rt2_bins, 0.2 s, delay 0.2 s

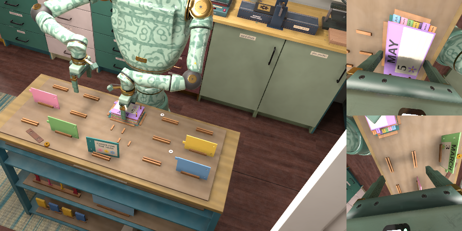R 379 -198 188, 0 0 -100, 100 0 0, 110. L 334 12 51, -3 1 -100, -100 0 3, 109. Base. Camera 1346 463 1166, -68 -15 -72, -31 95 10

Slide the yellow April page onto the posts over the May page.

0 128 128 128 128 128 128 0 128 127 130 128 128 128 0 128 128 128
